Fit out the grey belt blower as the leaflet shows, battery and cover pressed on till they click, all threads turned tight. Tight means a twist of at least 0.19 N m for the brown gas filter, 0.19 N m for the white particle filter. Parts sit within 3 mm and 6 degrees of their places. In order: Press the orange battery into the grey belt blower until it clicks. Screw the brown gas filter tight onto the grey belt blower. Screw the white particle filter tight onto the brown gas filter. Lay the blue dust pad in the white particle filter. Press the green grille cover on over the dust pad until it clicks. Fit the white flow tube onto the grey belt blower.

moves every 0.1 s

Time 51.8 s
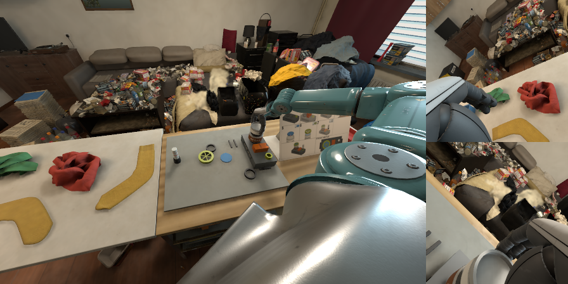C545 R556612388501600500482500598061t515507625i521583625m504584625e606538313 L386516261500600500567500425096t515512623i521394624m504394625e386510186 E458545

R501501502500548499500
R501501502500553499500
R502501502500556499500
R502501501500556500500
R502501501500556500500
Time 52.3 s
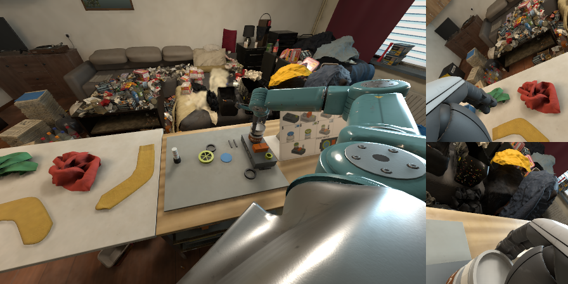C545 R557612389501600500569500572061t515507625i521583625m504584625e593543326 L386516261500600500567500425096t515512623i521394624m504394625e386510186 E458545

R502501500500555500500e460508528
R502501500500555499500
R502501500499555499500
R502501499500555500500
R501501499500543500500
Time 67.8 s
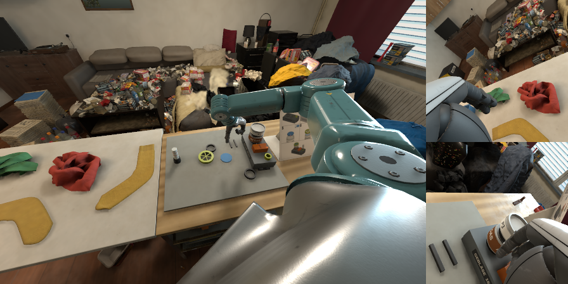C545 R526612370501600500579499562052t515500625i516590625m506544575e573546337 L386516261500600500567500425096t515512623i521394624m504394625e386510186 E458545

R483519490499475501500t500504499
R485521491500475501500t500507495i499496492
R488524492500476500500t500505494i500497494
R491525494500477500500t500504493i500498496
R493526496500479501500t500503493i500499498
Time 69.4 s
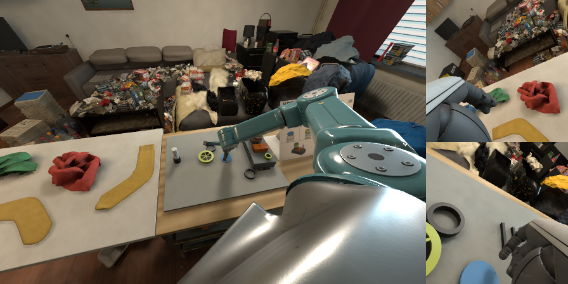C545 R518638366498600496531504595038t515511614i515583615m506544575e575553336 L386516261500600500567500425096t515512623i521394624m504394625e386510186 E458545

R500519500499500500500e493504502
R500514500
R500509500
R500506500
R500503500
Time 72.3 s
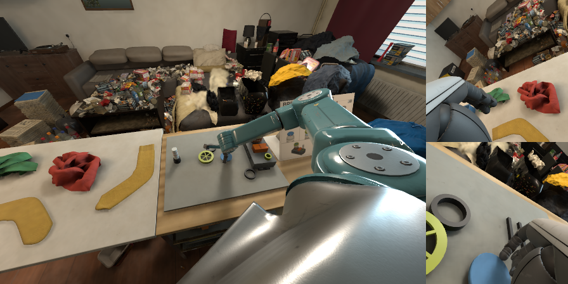C545 R518642366498600495531505595034t515513612i515580612m507545565e573554336 L386516261500600500567500425096t515512623i521394624m504394625e386510185 E458545

R500492500m500500498
hold
hold
hold
R500493500500499500500
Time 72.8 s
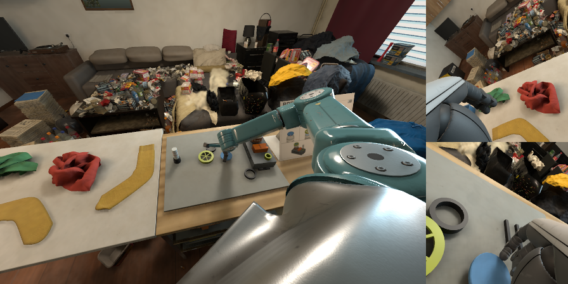C545 R518640366498600495531505595034t515514612i515580612m507545563e573554336 L386516261500600500567500425096t515512623i521394624m504394625e386510185 E458545

R502482501501498500500
R507468504501493501500
R512458507501488501500
R521454511501484501500
R529455515501481501500
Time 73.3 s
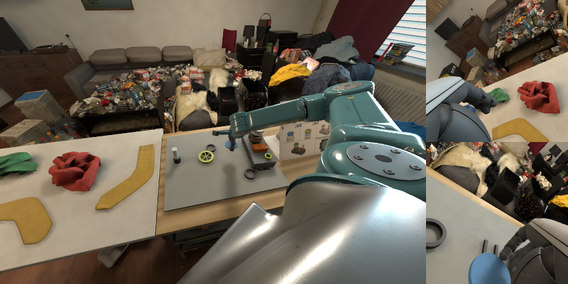C545 R525621369498600497512503599034t515514612i515580612m507545563e587546330 L386516261500600500567500425096t515512623i521394624m504394625e386510185 E458545

R536459520502480501500
R540464522502479501500
R544470524501479501500
R545475525501480501500e527495468
R545480526501482501500e518498475
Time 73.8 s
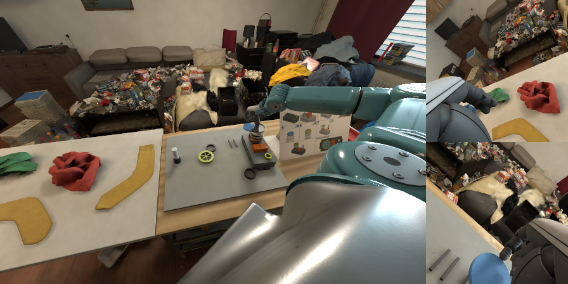C545 R544605380496600498479501598034t515514612i515580612m507545563e606539312 L386516261500600500567500425096t515512623i521394624m504394625e386510186 E458545

R541486524501484501500e511499484
R529498516501489501500
R515508508501495500500
R506509503
hold
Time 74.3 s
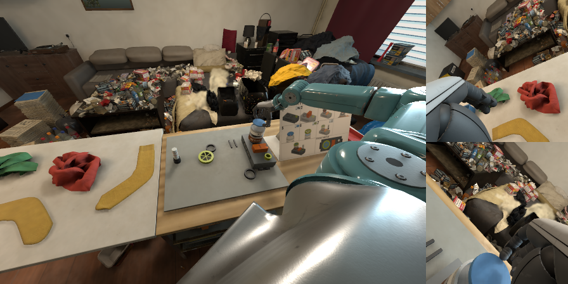C545 R557604388495600499463499593034t515514612i515580612m507545563e609539308 L386517261500600500567500425096t515512623i521394624m504394625e386510185 E458545

hold
hold
hold
R500507499
R500513498500499499500
R500513499
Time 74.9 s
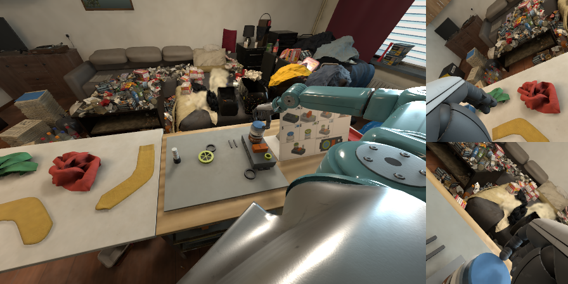C545 R557608387496600499463500593034t515514612i515580612m507545563e609539308 L386517261500600500567500425096t515512623i521394624m504394625e386510185 E458545

R500510500
R500508500
R500506500
R500504500
hold
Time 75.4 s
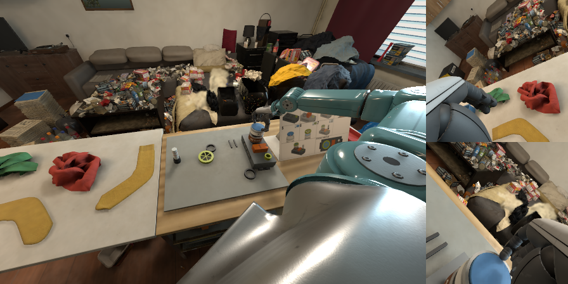C545 R557611387496600499463500593034t515514612i515580612m507545563e608539310 L386517261500600500567500425096t515512623i521394624m504394625e386510186 E458545

hold
R500500500t500502500i501497500
R500499500t500499500i500499500
R500497500t500499502i500501502
R500496500i500502503
R500493500t500496506i500505507m500499502
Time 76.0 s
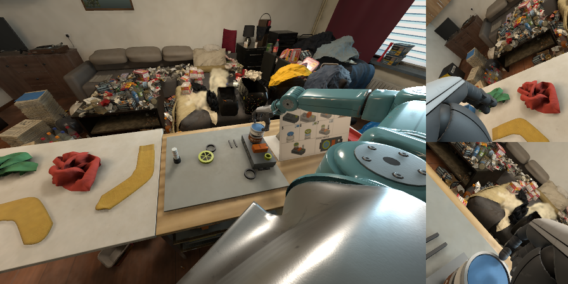C545 R557609387497600499463500593036t515512613i515582615m507545563e608539309 L386517261500600500567500425096t515512623i521394624m504394625e386510185 E458545

R500489500t500495506i500504506m500499506
R500483500i500503504
R500480500i500501501m500500506
R500486500m500500505
Rt500499500m500500504
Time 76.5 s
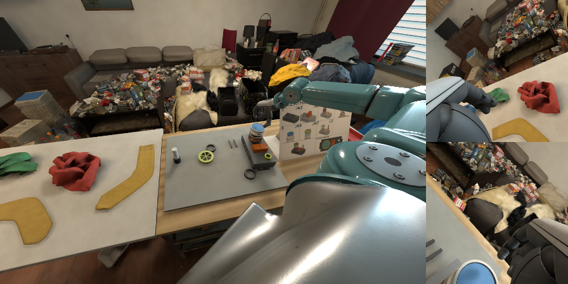C545 R557602387496600499463500593042t515508619i515586620m507543572e609539308 L386517261500600500567500425096t515512623i521394624m504394625e386510186 E458545

Rm500500503
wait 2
Rt500498501i501503501m499500504
Rt502492504i502510505m499502521
Rt501487505i504512505m498523542
Rt497485502i505514502m498555544
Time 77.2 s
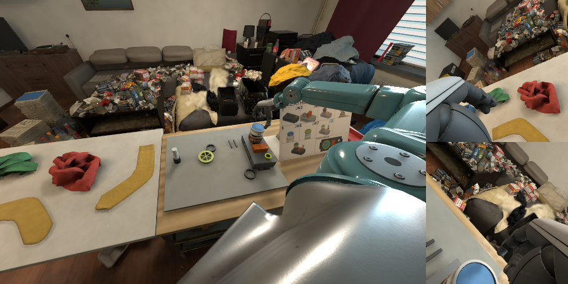C545 R557602387496600499463500593057t516499623i517596624m505546597e609539308 L386517261500600500567500425096t515512623i521394624m504394625e386510185 E458545

Rt499489500m499554528
Ri502506499m500537509
Rt501497500i501502500m500518501
Rm500509500
hold
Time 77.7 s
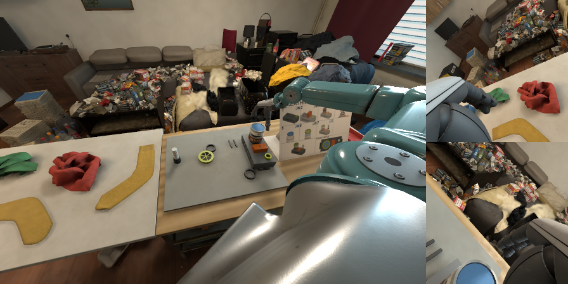C545 R557602387496600499463500593096t515488623i521606624m504605626e609539308 L386517261500600500567500425096t515512623i521394624m504394625e386510185 E458545

hold
R494502498
R486506495t500503501i500498501m500497500
R473512491500499500500t500504501m500499500
R462517488500498499500t500501501m500498500
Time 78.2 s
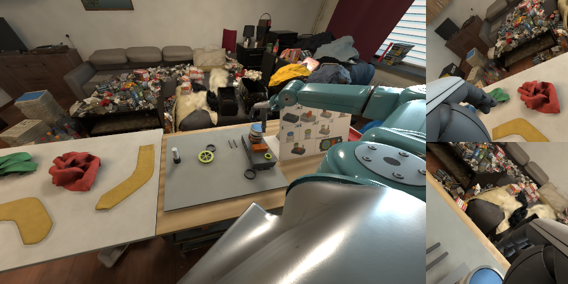C545 R551605385496600499462500593096t515490624i521604625m504605626e608539310 L386516261500600500567500425096t515512623i521394624m504394625e385510186 E458545

R455520485500497499500t500502501i500496501m500498500
R451522484500496500500t500506502i500494502m500497500
R450523484500495500500t500502501i500499501m500501500
R450522484501495499500m500499500
R450522484501496499500
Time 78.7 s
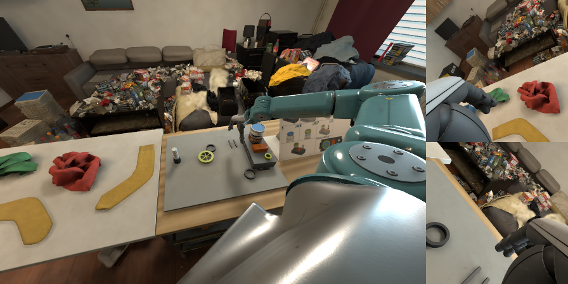C545 R526616377498600499456500590093t515493625i521600626m504604626e598542322 L386516261500600500567500425096t515512623i521394624m504394625e386510185 E458545

R450522484500496500500m500498500
R451522484500496500500
R451522484500496499500e462511524
R453521484501496499500e459511522
R457518486501497500500
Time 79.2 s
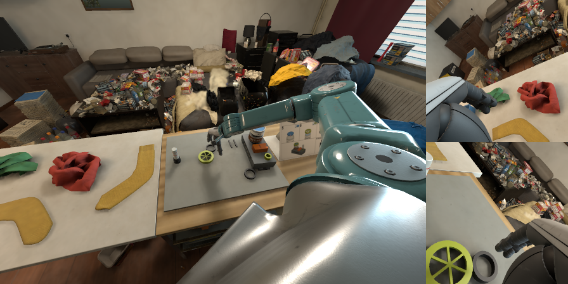C545 R500627369500600500449500586093t515492624i521600626m504602626e578548335 L386516261500600500567500425096t515512623i521394624m504394625e386510185 E458545

R469514490500498500500
R481508494
R492504497
hold
hold
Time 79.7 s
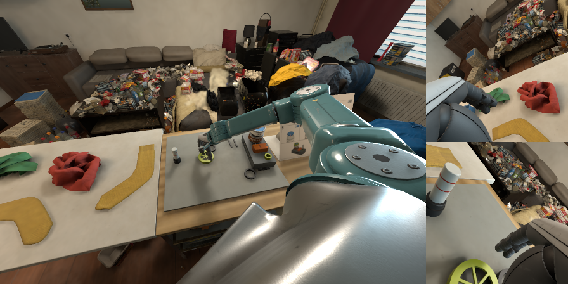C545 R491632366500600500448500585093t515492624i521600626m504602626e570552338 L386516261500600500567500425096t515512623i521394624m504394625e386510186 E458545

R500500500
R500502500
R500511500
R500520499t500503500m500498500
R500524499t500508500i500496499m500492500
R500521500t500512500i500492499m500489500
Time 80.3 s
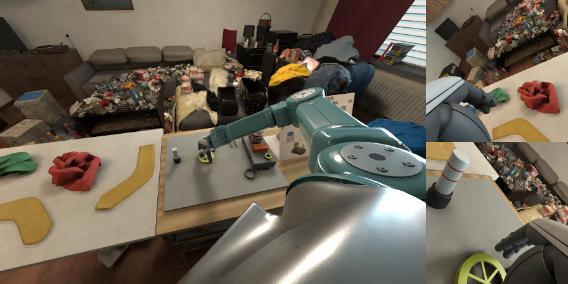C545 R491639365500600500448500585088t515496625i521599626m504599626e568555338 L386516261500600500567500425096t515512623i521394624m504394625e386510185 E458545

R500513500t500511500i500491499m500489500
Rt500504500i500491500m500495500
R501502499500500499500t500501500i501500500m500499500
Rt500512500i500494501m500496500
Rt501525499i500487501m500492500
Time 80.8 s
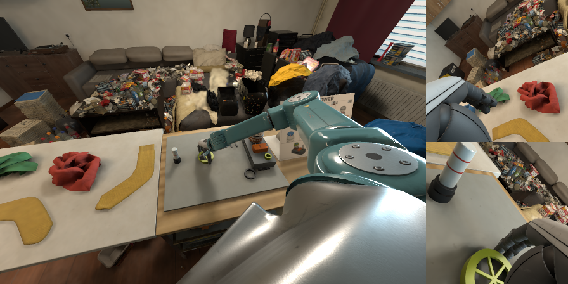C545 R490641366500600501448499585075t515503624i521592625m504593625e567556338 L386516261500600500567500425096t515512623i521394624m504394625e386510186 E458545

Rt501532497i499481500m500489499
R502500500t501530497m500488499
R504489501t502530497i499480499m500487499
R509476503
R519465507
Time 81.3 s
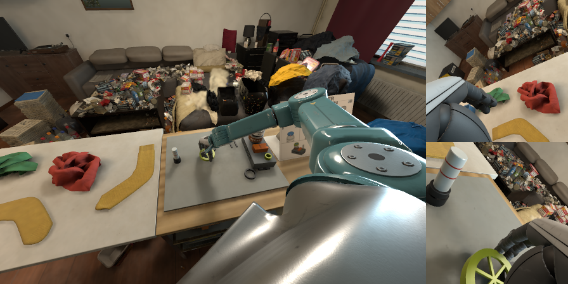C545 R493635366500600500448500585072t516504625i521590626m504591625e570554337 L386516261500600500567500425096t515512623i521394624m504394625e386510185 E458545

R531462511
R539464513
R543468513t500531496m501489499
R544471514
R544472515
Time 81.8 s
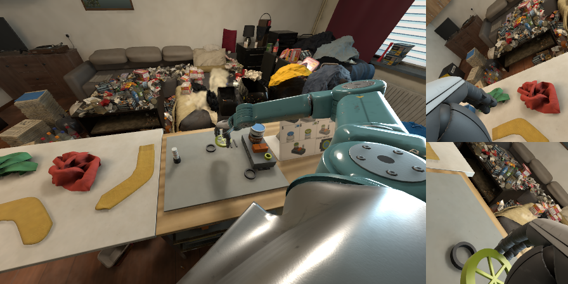C545 R515617373500600500447500585072t516504624i521590626m504591625e590544328 L386516261500600500567500425096t515512623i521394624m504394625e386510186 E458545

R545472515
R545472514
R545472514
R545472515e522496476
R546474516e519500478
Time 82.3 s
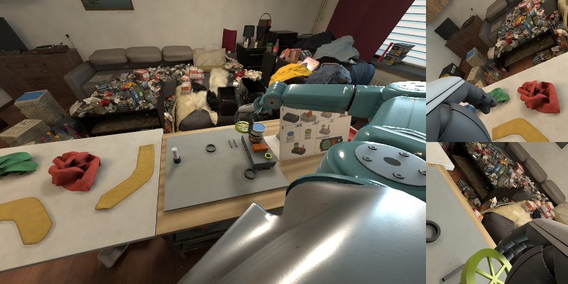C545 R536604380500600500448500585072t515504624i521590626m504591625e604540315 L386516261500600500567500425096t515512623i521394624m504394625e386510186 E458545

R546478515
R542488514
R537499512
R523508508
R510511503
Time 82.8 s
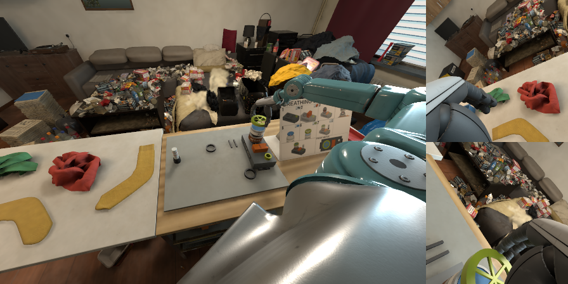C545 R556600387500600500447500585072t515504624i521590626m504591625e609540308 L386516261500600500567500425096t515512623i521394624m504394625e386510185 E458545

R503508500
hold
hold
hold
R499507500
R499513500
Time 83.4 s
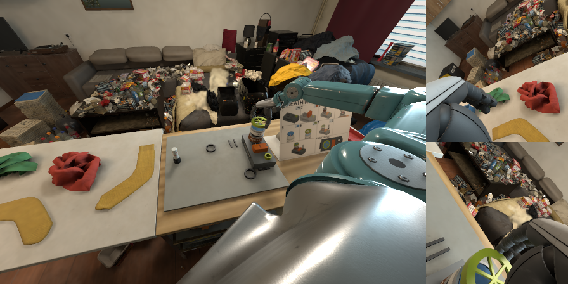C545 R557602387500600500448500585072t515504624i521590626m504591625e609540308 L386516261500600500567500425096t515512623i521394624m504394625e386510186 E458545

R499514500
R500512500
R500510500
R500509500
R500506500
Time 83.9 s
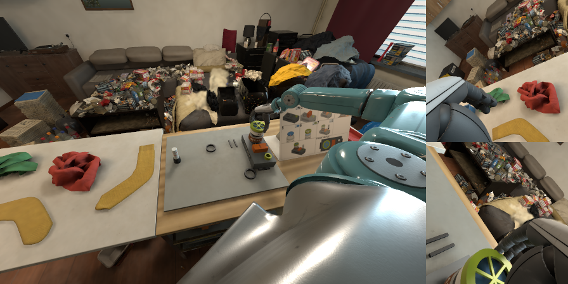C545 R556609387500600500448500585072t515504624i521590626m504591625e608540309 L386516261500600500567500425096t515512623i521394624m504394625e386510186 E458545

hold
hold
R500505500t502536495i499478499m501487499
R500509500t502540493i499475498m501486498
R500513500t502541493
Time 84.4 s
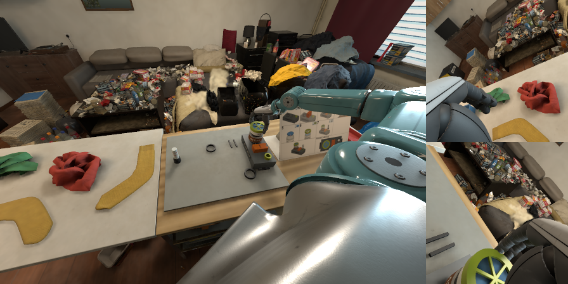C544 R556610387500600501448499585071t515504624i521590626m504591625e608540310 L386516261500600500567500425096t515512623i521394624m504394625e386510186 E458545

R500517500m500486499
R501516499499499499500t503540494m500487499
Rt503538495i500478499m500488500
R501514500t503536495i500480499m501489500
Rt502535496
R501513499t502534496i499481499m501490500
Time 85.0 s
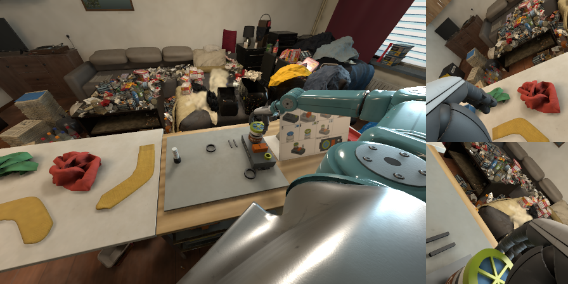C544 R556611388500600502447498585071t515503624i521588625m504590625e608540311 L386516261500600500567500425096t515512623i521394624m504394625e386510186 E458545

R501508499
R501502500t502533497i499482500
R501499500
R501497500
R500497500t502536495i499479498m501488499
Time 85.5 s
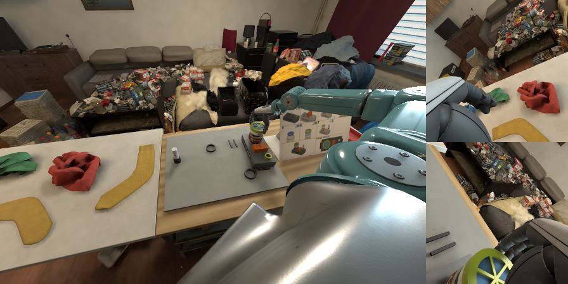C545 R556610386500600501447500585071t515504624i521590626m504591625e608539309 L386516261500600500567500425096t515512623i521394624m504394625e386510185 E458545

Rt502540494i499474498m501486499
Rt502543492i499472497m501484498
Ri499473497
R500498500t501533496i499480499m500488499
R500499500t500511500i499493500m500496500
R500500500499499500500t500499500i500501500m500501500
Rt500499500i500502500m500502500
Rt500499500i500502500m500502500
Rt500499500i500502500m500502500
